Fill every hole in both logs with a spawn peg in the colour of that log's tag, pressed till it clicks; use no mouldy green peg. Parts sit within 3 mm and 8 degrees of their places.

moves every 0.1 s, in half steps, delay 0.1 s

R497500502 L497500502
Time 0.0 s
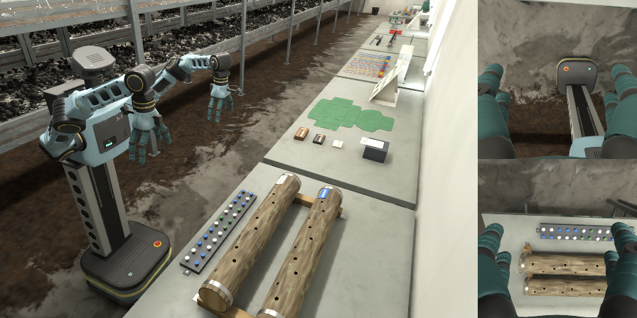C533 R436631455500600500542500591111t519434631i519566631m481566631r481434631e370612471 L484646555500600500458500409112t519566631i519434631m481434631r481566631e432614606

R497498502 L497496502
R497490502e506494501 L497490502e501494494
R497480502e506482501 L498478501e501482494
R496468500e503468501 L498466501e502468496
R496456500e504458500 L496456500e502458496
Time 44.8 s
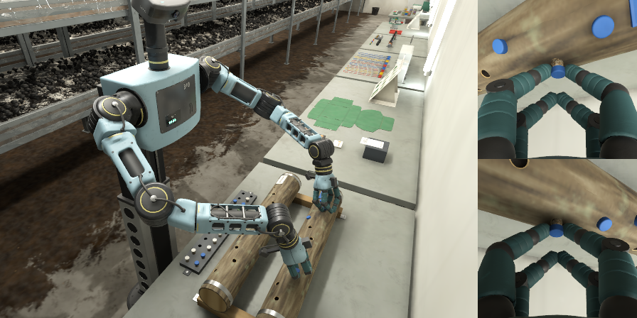C533 R552693394542591505499495600011t518486631i519513631m481506630r481494630e453631392 L587692459520591463583505556011t519514631i519487631m481494630r481506630e532629541

R501478494t500495500i500505500m500505500r500495500 L502476503t500505500i500495500m500495500r500505500
R502472487t500492500i500508500m500512500r500488500 L509470506t500508500i500493499m500489500r500512500
R500474481t500497500 L515472509t500503501i500495500m500489501r500511501
R497484476i500503500r500492500 L518484514t500501500
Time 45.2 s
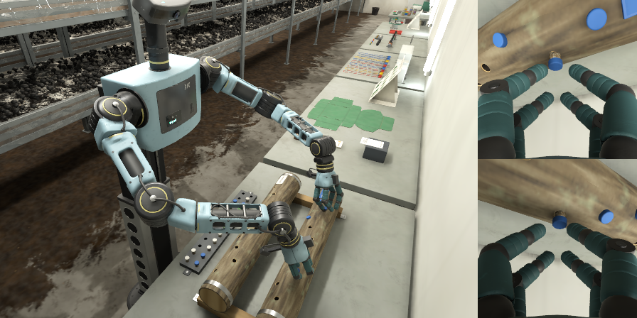C533 R553690393542591505499495600024t518479631i519519631m481514631r481486631e453630391 L588689460520591463583505556024t519521631i519481631m481486630r481514630e532628542

R497494476m500504500r500496500 L518496517t500499500r500504500
R497506483i500499500 L512508511
R497514492 L505516508
R497520499 L498522504m500499500r500501500
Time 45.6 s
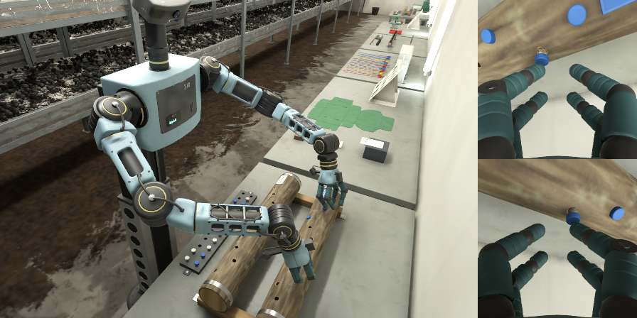C533 R553689389542591505499495600025t518480631i519521631m481520631r481480631e453629390 L591689462520591463583505556025t519520631i519479631m481481631r481519631e533627542

R494526501 L495526503
R493534500 L495532503
R494538499i500500501 L496536500
R496538498 L497538502
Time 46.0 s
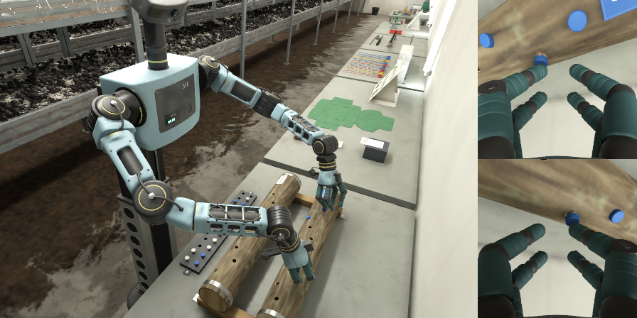C533 R552690390543590505500494600023t518480631i519520629m481520631r481480631e454630391 L591690462520590462583505556022t519520631i519482629m481480631r481520631e532628541

R499528498498500501500i500501502
Ri500502503 L501524502502500499500i500494503
Ri500503504 Li500493504
Li500492505
Ri500504504 Li500491505
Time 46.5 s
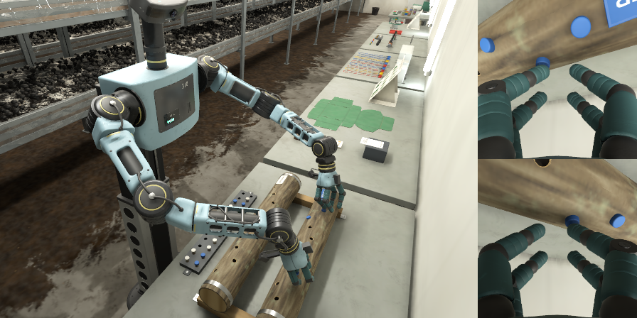C533 R552692390542590506500493600022t518480631i519518629m481520631r481480631e454631392 L590692462519590462583506556020t519520631i519484628m481480631r481520631e532629540

R492508503 L493506507i500490505
R477474512496498500500i500505504 L477474512501504497500i500489505e505488546
R451450528496494498500i500506504 L446450524501506497500i500489505
R418436546495490496500e416488441 L412434536500510496500i500490504
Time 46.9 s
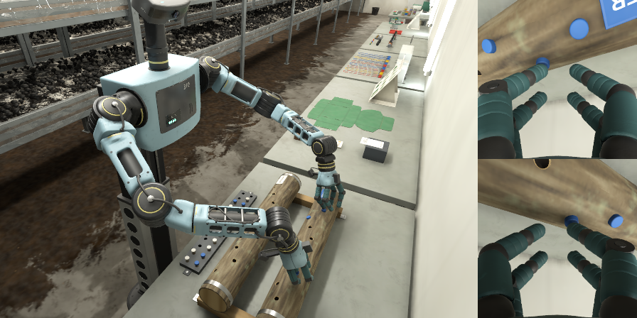C533 R551690390541591506500494600024t518480631i519520632m481520631r481480631e453631391 L589691463519591463583506555025t519520631i519479632m481480631r481520631e532629543

R389438560497488495500i500500499e403486442 L382436549497510495500i500501499
R374454566498488497500e400484449 L369452555498512497500i500505498
R373470565501488497500i500498497e402486460 L368470553496512498500
R377484564501488497500 L372484551499514498500i500503498
